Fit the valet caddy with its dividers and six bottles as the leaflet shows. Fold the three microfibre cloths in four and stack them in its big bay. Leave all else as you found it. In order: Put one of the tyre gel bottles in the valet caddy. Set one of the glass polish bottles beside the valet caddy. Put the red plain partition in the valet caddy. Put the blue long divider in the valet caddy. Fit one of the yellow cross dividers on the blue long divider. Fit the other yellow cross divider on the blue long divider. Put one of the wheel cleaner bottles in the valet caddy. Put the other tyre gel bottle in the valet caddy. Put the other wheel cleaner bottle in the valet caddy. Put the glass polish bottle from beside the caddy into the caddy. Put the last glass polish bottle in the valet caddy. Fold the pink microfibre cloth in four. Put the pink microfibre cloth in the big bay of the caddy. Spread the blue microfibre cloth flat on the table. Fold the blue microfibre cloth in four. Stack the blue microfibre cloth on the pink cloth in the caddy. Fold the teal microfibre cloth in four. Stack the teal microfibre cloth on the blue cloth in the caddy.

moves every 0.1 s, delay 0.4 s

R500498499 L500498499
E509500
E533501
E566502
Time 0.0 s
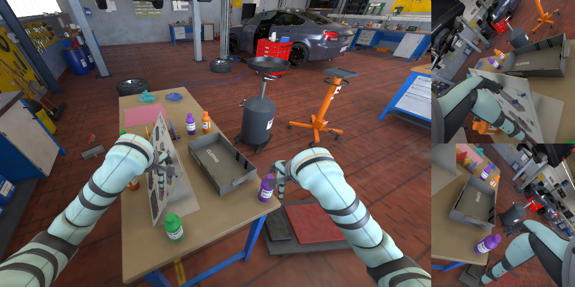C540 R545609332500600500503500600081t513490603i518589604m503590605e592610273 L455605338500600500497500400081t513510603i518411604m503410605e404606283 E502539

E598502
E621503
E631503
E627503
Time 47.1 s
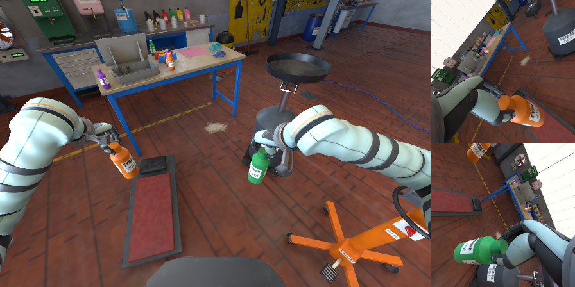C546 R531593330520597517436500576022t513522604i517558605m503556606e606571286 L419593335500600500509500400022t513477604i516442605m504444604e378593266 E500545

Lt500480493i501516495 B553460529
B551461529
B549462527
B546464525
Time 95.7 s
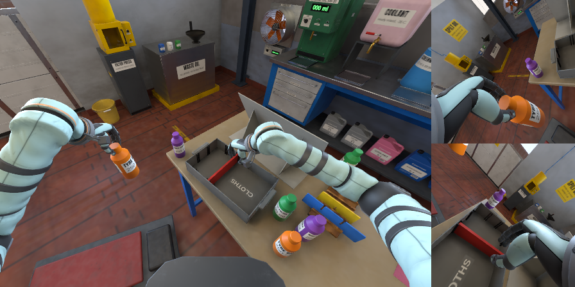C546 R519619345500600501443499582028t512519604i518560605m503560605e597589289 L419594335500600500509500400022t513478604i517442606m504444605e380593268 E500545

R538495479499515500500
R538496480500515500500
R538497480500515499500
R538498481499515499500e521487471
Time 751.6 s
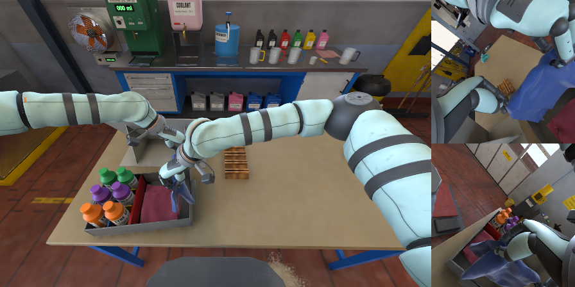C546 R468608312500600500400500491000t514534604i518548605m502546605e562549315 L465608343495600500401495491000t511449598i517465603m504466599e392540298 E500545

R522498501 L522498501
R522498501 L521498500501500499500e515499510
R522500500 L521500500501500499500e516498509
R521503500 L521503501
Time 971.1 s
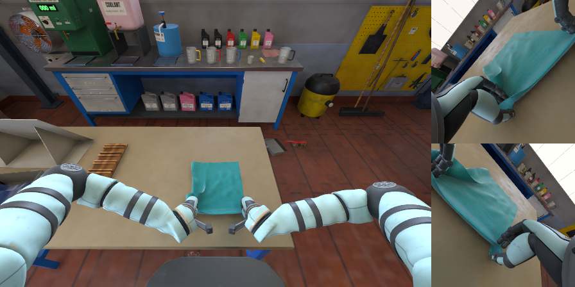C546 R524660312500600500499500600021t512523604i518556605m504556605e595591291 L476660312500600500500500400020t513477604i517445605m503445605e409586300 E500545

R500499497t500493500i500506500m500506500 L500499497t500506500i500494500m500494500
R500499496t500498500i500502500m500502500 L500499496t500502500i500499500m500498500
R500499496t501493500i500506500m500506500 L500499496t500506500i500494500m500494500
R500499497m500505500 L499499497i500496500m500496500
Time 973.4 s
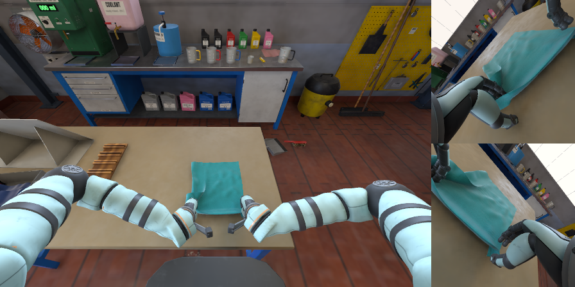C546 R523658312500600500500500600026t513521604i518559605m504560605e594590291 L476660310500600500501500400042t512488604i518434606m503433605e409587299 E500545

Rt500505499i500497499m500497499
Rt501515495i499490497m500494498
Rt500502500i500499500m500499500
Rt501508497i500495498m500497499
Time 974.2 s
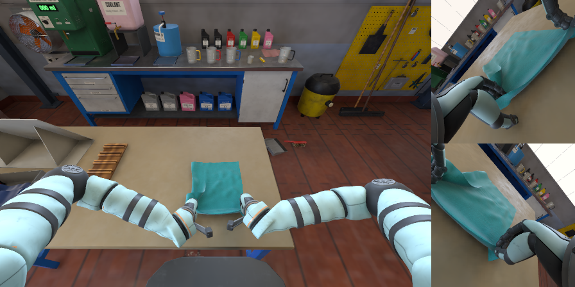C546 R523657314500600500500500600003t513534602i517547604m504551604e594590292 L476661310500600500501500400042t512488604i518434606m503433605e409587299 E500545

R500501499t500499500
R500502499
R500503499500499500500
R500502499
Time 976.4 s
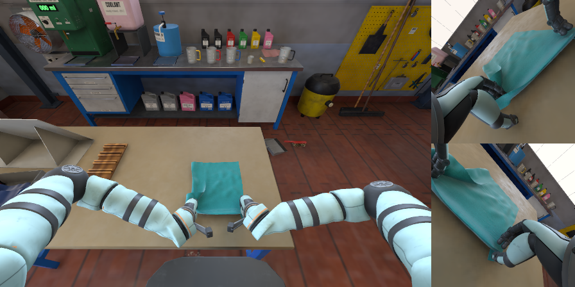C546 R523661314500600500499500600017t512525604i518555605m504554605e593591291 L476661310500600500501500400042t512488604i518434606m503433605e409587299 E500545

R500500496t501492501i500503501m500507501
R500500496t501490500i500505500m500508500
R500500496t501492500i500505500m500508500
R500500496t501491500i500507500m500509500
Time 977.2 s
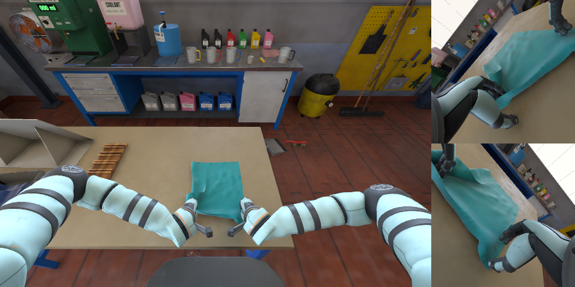C546 R523661311500600500499500600045t513510604i518566605m504568605e594593290 L476661310500600500501500400042t512488604i518434606m503433605e409587299 E500545

Rt499504501m500501501
Rt500504500i500501500m500500501
Ri500499500m500499501
Ri500498500m500498501
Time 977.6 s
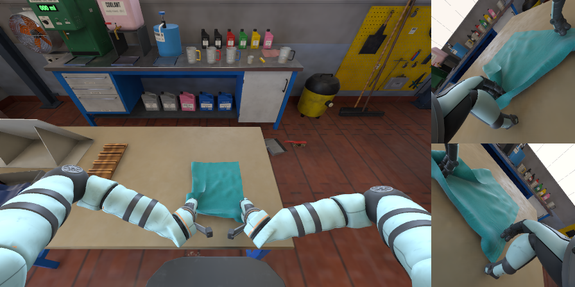C546 R523661309500600501499499600061t513502604i518574605m503576604e594593289 L476661310500600500501500400042t512488604i518434606m503433605e409587299 E500545

Ri500497500m500497501
Ri500497500m500496501
R500500498499500500500
Rm500496500
Rm500496500
hold
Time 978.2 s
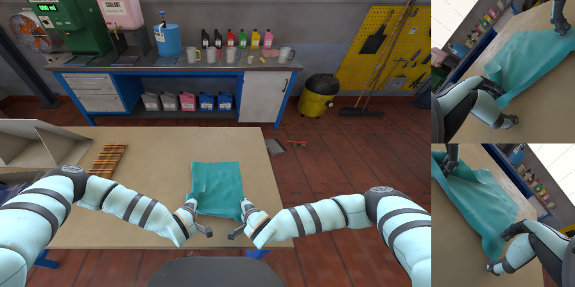C546 R523661309500600501499499600055t513507604i518573605m503575605e594593289 L476661310500600500501500400042t512488604i518434606m503433605e409587299 E500545

Rm500497500
Lt501499500i500501500m500501500
L501495499
L501491500500501500500t500497500i500502500m500503500
Rm500498501 L501488500499502500500t500496500i500503500m500501500
L501485500t501488499i500508499m500504499e500489505
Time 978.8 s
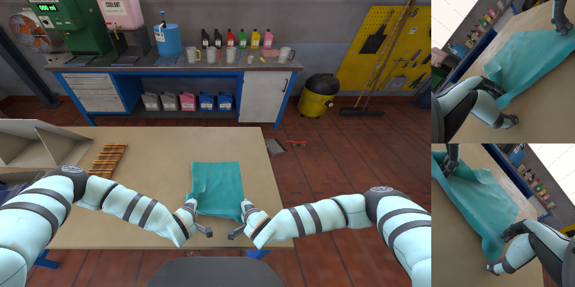C546 R523661309500600501499499600052t513507604i518572605m504572605e594593289 L476661310500600500501500400042t512488604i518434606m503433605e409587299 E500545

L502484502500502500500t500497500i500504500m500504500
L503484504t500491499i500507499m500505499
Rm499500500 L505488507500502501500t499501500i500501500m500501500
L507492510500503501500t500498500i500502500m500501500
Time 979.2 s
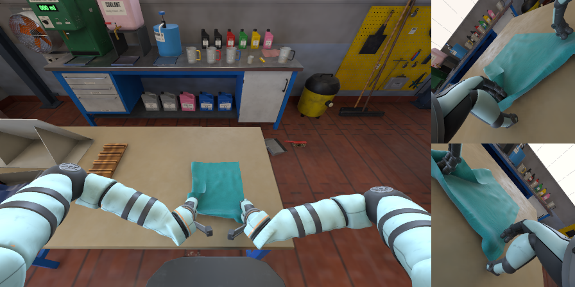C546 R523661309500600501499499600052t513507604i518572605m504571605e594593289 L476657310500600499499499400036t513485604i518436606m503435605e408584301 E500545

L508495513500503500500t501492498i500506499m500504500
L509497514500503500500t500500501i500501500m500503500
L509498513500503500500t500497500i500503500e507493506
L509498513501503499500t499503501i500499501e507492506
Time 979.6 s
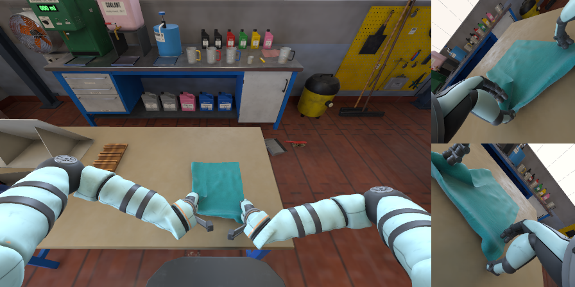C546 R523661309500600501499499600052t513507604i518572605m503571605e594593289 L478652313500600499496499400024t513478604i518442605m503440605e408581302 E500545

Rm500501500 L508498513501503499500t500499500i500501500m500501500e506494505
Rm501501500 L508497513500503500500t500501500e506495504
Rm501501501 L508498513500503500500t500498500i500502500
L509498513500503500500t500493499i500505499m500501500
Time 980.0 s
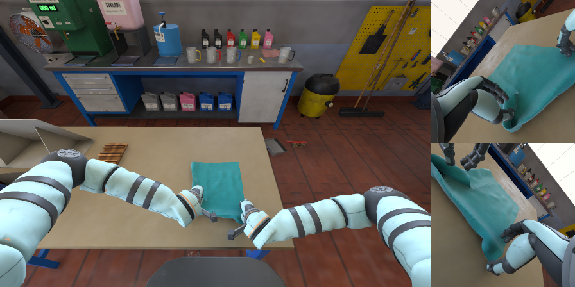C546 R523661309500600501499499600052t513507604i518572605m503571605e594593289 L482651320499600499491499400019t513475604i518445605m503442605e412577305 E500545

L509498513500503500500t500500501i500500501m500503500
L508498514500503500500t500494499i500503499
Rm500501501 L506500514500503500500t500503500i500498500m500501500
Rm500502501 L506503513501503500500t500501500i500499500m500499500
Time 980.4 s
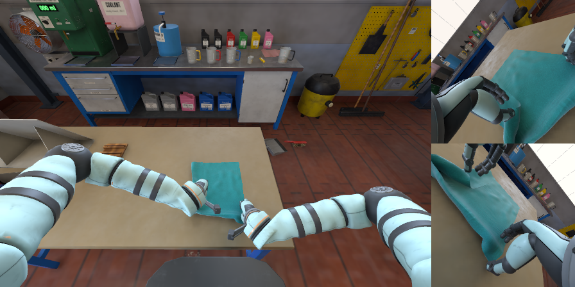C546 R523661309500600500499500600052t513507604i518572605m504571605e594593289 L485651325500600500487500401019t513476604i518446605m503443605e414575307 E500545

L505504513501503499500
L504505514500503499500i500500501m500502501
L504506514500503500500t500498500i500501500m500501500e508498503
L504506513500503500500t500501500m500501500
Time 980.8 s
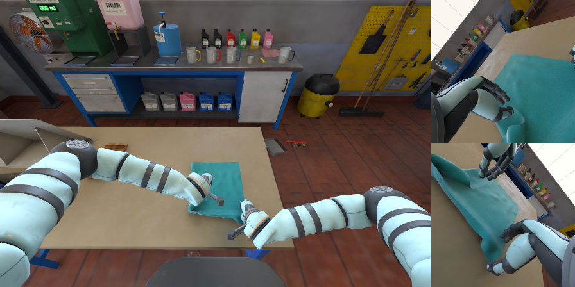C546 R523661309500600501499499600052t513507604i518572605m504571605e594594289 L488651332499600499482499402012t513471604i517449605m503446605e417574308 E500545

L503506513500503500500t500501500m500501500
L502507512
L501508508501501500500
Rm500503500 L499509505
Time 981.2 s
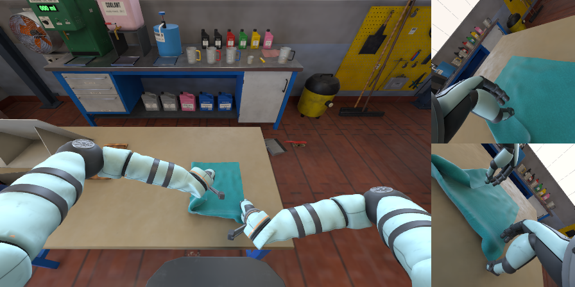C546 R523661309500600501499499600052t513507604i518572605m504571605e594594289 L491654339500600499477499403014t513473604i518447605m503446605e421574309 E500545

L497508502500501500500
L497505501
L498502500
hold
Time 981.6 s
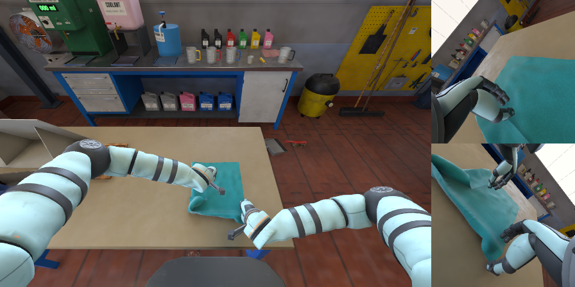C546 R523661309500600501499499600052t513507604i518572605m504571605e594593289 L492657343499600500475499403014t513474604i518448605m503447605e423576309 E500545

hold
L497499499
Rm499502501 L493499499
L489498500
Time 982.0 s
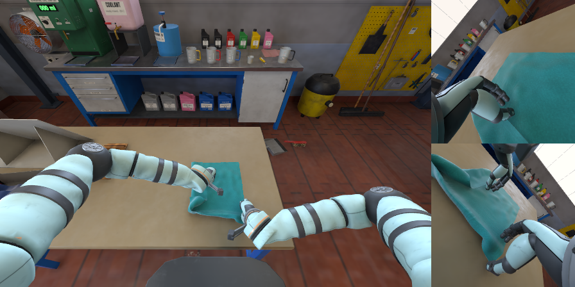C546 R523661309500600500499500600052t513507604i518572605m504572605e594594289 L491660344499600499474499403014t513474604i518448605m503447605e423577308 E500545

L486498500
Rm500501501 L486499500500500499500
L485499500e489496498
L485498499e490495499
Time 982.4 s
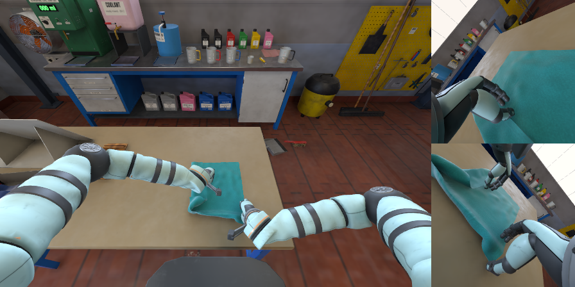C546 R523661309500600500499500600052t513507604i518572605m503572605e594593289 L488660344499600500474499403014t513474604i518448605m503447605e420577308 E500545

L485498500e489496498
L485499500e489497497
L485499500501500500500e490497497
L485498500
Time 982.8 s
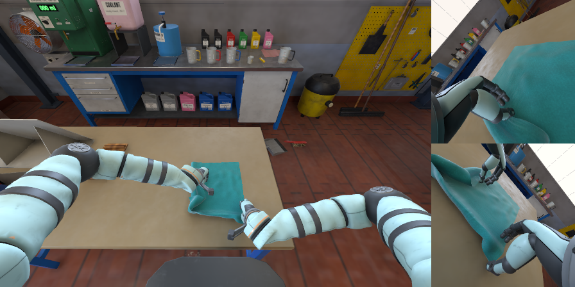C546 R523661309500600501499499600052t513507604i518572605m503572605e594594289 L482660345500600500474500403014t513474604i518448605m503447605e415575307 E500545

L485498500
L485498500
L485498500
L486498500
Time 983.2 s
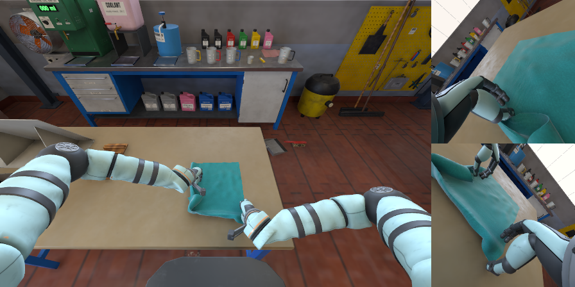C546 R523661309500600501499499600052t513507604i518572605m503572605e594594289 L475660345500600501474501403014t513474604i518448605m503447605e410574305 E500545

L485497500
L485497500
Rm501501500 L485498500
L485498500
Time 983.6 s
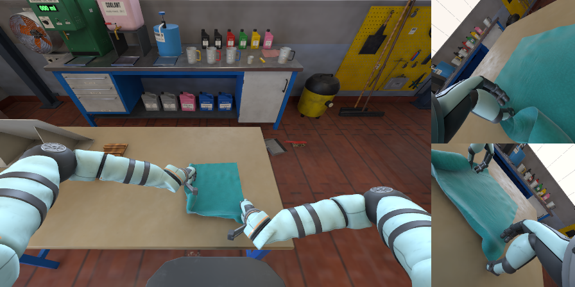C546 R523661309500600501499499600052t513507604i518572605m503572605e594594289 L469660345500600500474501403014t513474604i518448605m503447605e406573304 E500545

L485498500e492494497
L485499500e493494498
L486499500
L486498500
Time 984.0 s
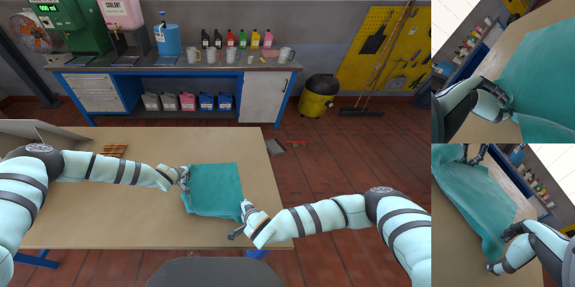C546 R523661309500600501499499600052t513507604i518572605m504572605e594594289 L462659346500600500474501403014t513474604i518448605m503447605e400571301 E500545

Rm500500501 L486498499
L485499499
L486498499t500502500i500497500m500498500
L488494499
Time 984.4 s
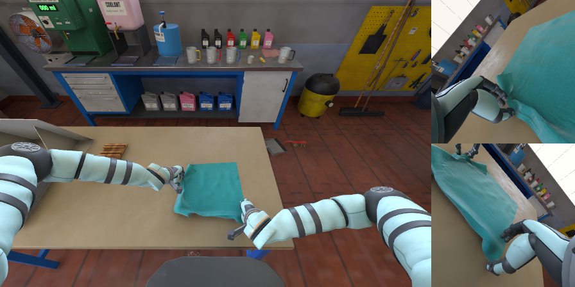C546 R523661309500600500499500600052t513507604i518572605m504572605e594593289 L456659346500600501474501403014t513474604i518448605m503447605e397569300 E500545

Rm500500501 L490489497t500503500i500497500m500497500
L493486496t500503500i500497500m500497500
L496486496t500503500i500497500m500497500
L497487496t500504500i500496500m500496500
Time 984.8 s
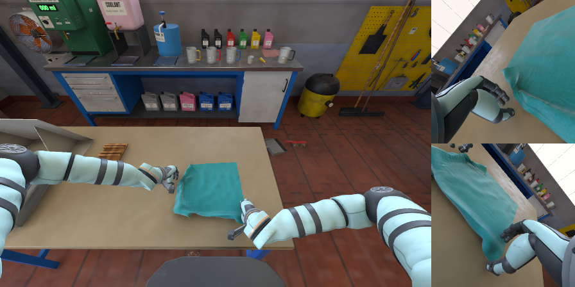C546 R523661309500600501499499600052t513507604i518572605m504572605e594593289 L449658346500600500474501403017t513476604i518446605m503446605e392567297 E500545

L497488496m500498500
L499490497t500503500i500497500m500497500
L499493498
hold
